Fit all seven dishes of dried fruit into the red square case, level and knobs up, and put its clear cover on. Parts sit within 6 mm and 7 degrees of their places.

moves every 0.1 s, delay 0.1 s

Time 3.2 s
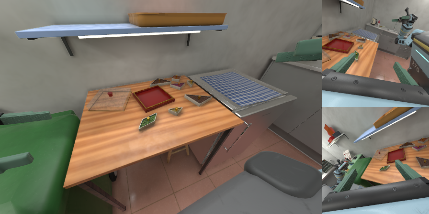C541 R559515305419526552558532575110e631574279 L437548281587523544546495411110e380592207

hold
R500497499 L500497500e498496498
R501490499e499492501 L500490500e496486496
R501482499501500500500e498484501 L500481499501500500500e496476494
R500475499e499477501 L500474499e496470494
R500471498e501472500 L500471499e496467496
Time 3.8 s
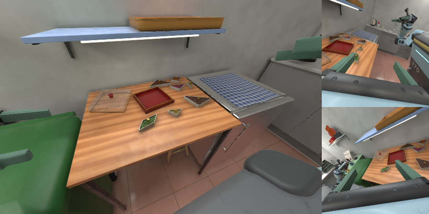C541 R559515307419526552558531575110e630575281 L437547282587523544546496411110e378591207

R501473499500500501500e501474499 L500473499500500501500e498469496
R501477500e500479498 L500477500e499472495
R500481500e499482497 L500481501e501475494
R500481500e499481497 L500481500e502475493
R499483501e498483497 L500484500e502475491
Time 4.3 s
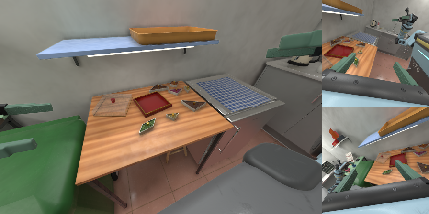C541 R556515311418525552558532575110e628575285 L434547288587523544546496411110e374588210

R499490503499500499500e496489496 L499491502499500499500e504479488
R498499503 L499500502e503489491
hold
R500502501 L500503501
hold
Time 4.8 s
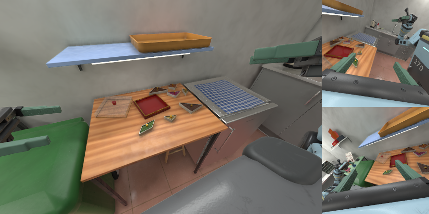C541 R554520317419526552558532575110e624579288 L432553293587523544546495411110e374588210

hold
R500503504500500499500
R501509510500500498493
R502519519500500497500
R503528527500499496488
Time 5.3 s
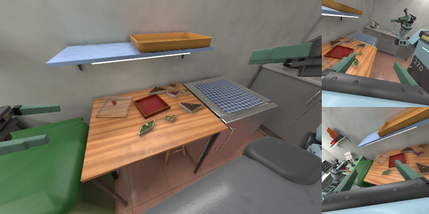C541 R554523320419528552559530575103e624580288 L432552293587523544546495411110e374588211

R503534533500499494500 L500500500
R503537536501499494494
R503537536501499494500
R504537536500499493493
R504537536500499493500
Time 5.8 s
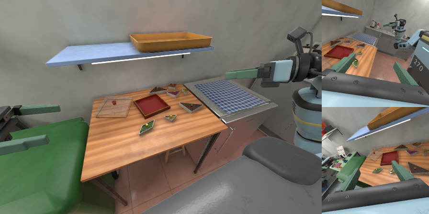C541 R556542338421536550559524577085e618592285 L432552293587523544546495411110e374588211

R503538537500499494494
R503538537501499494500
R504537537501499494494
R504537536500499494500
R503537537500499494494
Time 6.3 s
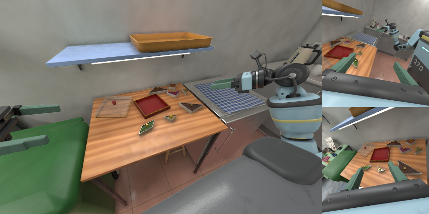C541 R557563358424545548559516579072e616596283 L432552293587523544546495411110e374588211

R503537537500498494500e494500509
R503537537501498494493e492499512
R503537537501499494500e492498513
R503537537500499494494e490497515
R503537536500498494500e488496518
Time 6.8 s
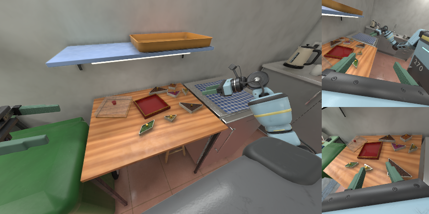C541 R559586380429554545557509581053e612595290 L432552293587523544546495411110e374588211

R503536537500498494494e485496520
R503537537500498494500e482495521
R503536537501499494495e480494523
R502533534501499495500e479493522
R502529529500499495500e479492522
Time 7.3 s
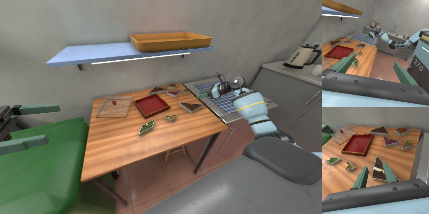C541 R561605397433561542555503584042e604593299 L432552293587523544546495411110e374588211

R502519521500499497500
R501512514500500498500
R500506507
R500502504500500499500
hold
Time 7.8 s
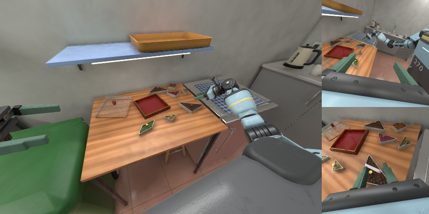C541 R561613406435564541553500585042e596590307 L432552293587523544546495411110e374588211

hold
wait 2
B501500500
B507497500
B519492500
B533487500
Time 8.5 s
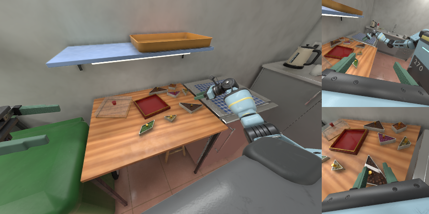C541 R561613406435564541553500585042e596590308 L432552293587523544546495411110e374588211

B544482499
B551479499
B555478499
B555479500
B550480500
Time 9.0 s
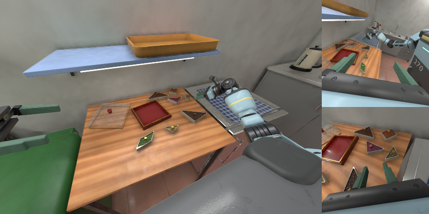C541 R561613406435564541553500585042e596589307 L432552293587523544546495411110e374588211

B542483500
B531487499
B518493499
hold
hold
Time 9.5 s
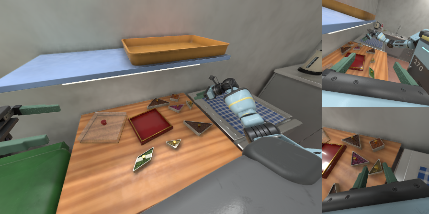C541 R561613405435565540553501585042e596589306 L432552292587523543546495411110e374588209

R500498497
hold
hold
hold
hold
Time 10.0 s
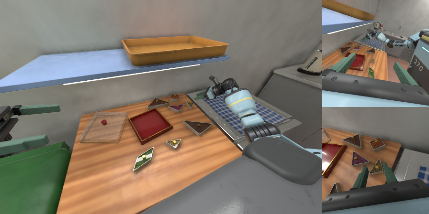C541 R561613406435564541553500585042e596590307 L432552293587523544546495411110e374588210

hold
hold
hold
R497504502
R494509503
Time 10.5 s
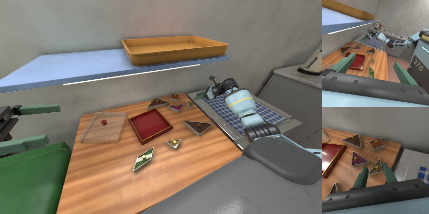C541 R561613406435564541553500585042e596590307 L432552293587523544546495411110e374588211

R490517506
R487523508
R486525508
R489523507500499500500
R494519504
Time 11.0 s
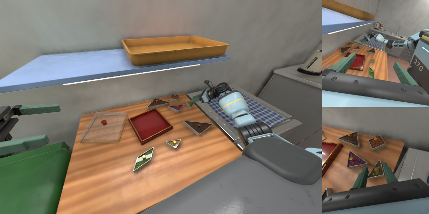C541 R556622409435564540553500585042e590591309 L432552293587523544546495411110e374588211

R497512502
R499507500
R500504500
hold
hold
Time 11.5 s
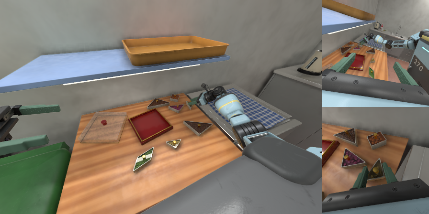C541 R554629410435564540552500585042e587590311 L432552293587523544546495411110e374588211

R500499500500500500460
R500499500500500500460
R501500500500500500464
hold
hold
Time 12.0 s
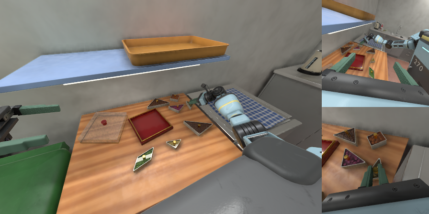C541 R554629410435564540552500585014e587590311 L432552293587523544546495411110e374588211

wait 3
R500494500
R499485500
R497472499500502500500
R492464496500503500500
R482464492500507500500e508509490
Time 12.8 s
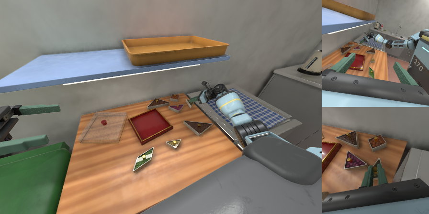C541 R553620410436565541554500584013e590590310 L432552293587523544546495411110e374588211

R471469488500511500500e504515487
R461482484500515500500e500520486
R456491482500517501500e494521486
R453498481499518501500e485522489
R453499482499518501500e477520493
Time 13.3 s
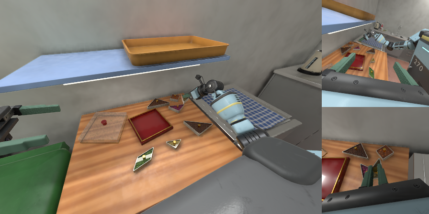C541 R537610403446565554571500571013e590598304 L432552293587523544546495411110e374588211

R452502481499518500500e470520495
R454500482500518500500e464517496
R462500485500516500500
R471500488500512500500
R474500489500510500500e490496507
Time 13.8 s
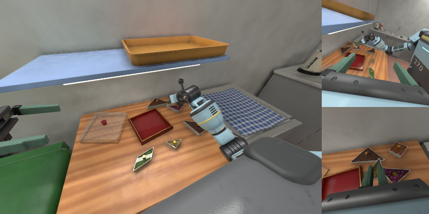C541 R511609393467564569590500543013e572608301 L432552293587523544546495411110e374588211

R472498489500510500500e509477521
R473499490499510500500e514463530
R474501489499510501500e507460530
R474502489499510501500e496463527
R468502486499512500500e480465526
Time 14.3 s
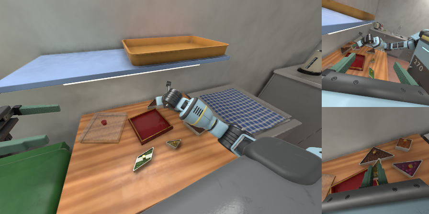C541 R497609387481564575597500525013e574592314 L432552293587523544546495411110e374588211

R462501483498515500500e462467523
R457501481499517500500e448473517
R454500480499518500500e438479508
R454502479499517500500e434482501
R456502480499516500500e436478496
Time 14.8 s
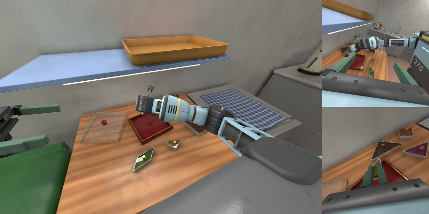C541 R478610379501564576600500499013e553580321 L432552293587523544546495411110e374588211

R466507484499513500500e448480493
R477508489500508500500e465485493
R489508494500504500500e482491496
R496506498e492495499
R499503500e498497501
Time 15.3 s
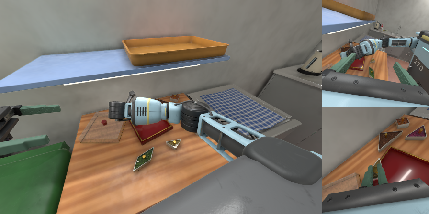C541 R463613372517564575598500478013e529571318 L432552293587523544546495411110e374588211

hold
hold
hold
hold
R501501500
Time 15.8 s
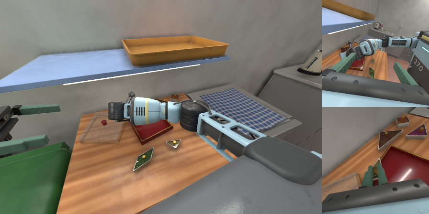C541 R462613372517564575598500478013e529570319 L432552293587523544546495411110e374588211

R502505502500501500500
R503510504e500499500
R502515503e499497501
R502516502e498497500
R499517502e495497499
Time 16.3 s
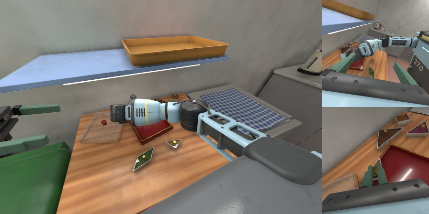C541 R464619373517564575597500477013e529570318 L432552293587523544546495411110e374588211

R497514503e492496498
R497514503e491498497
R496510503e492498497
R498507502e494498498
R499504500e497497500
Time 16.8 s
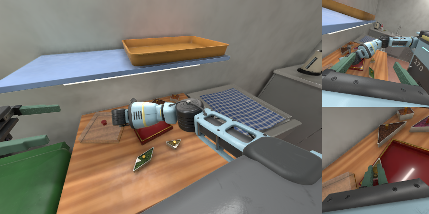C541 R462625375517564575597500477013e525569317 L432552293587523544546495411110e374588211

hold
R500501500500500500500
hold
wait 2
R500500500500500500513
hold
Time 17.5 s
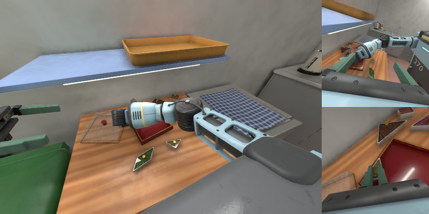C541 R462626375518564574597500477013e524568317 L432552293587523544546495411110e374588211

hold
hold
R500497500
R499491498
R501481497
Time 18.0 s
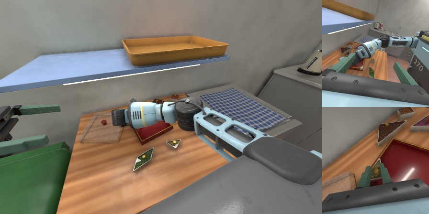C541 R462625375518564574597500477026e525568317 L432552293587523544546495411110e374588211

R504470495500502500500
R513467498499505500503
R525475504499509500500
R536488511498513500500
R544499516498516501500
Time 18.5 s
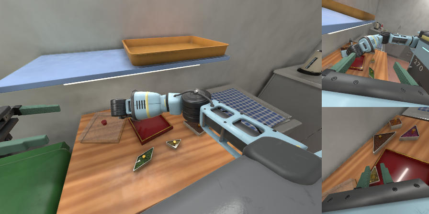C541 R470612375525565572595500468029e530561321 L432552293587523544546495411110e374588211

R549504519498517501504
R550506519498517501500
R550506519498517501500
R550508519498517501500
R550507519498517501504
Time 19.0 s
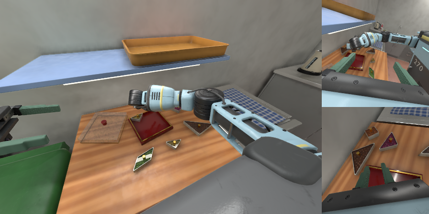C541 R496614384544569558580500440033e542562325 L432552293587523544546495411110e374588211

R549506518498518501500
R547506517498517502500
R542506516499515502500
R533505513499511501503
R522503508499507500500
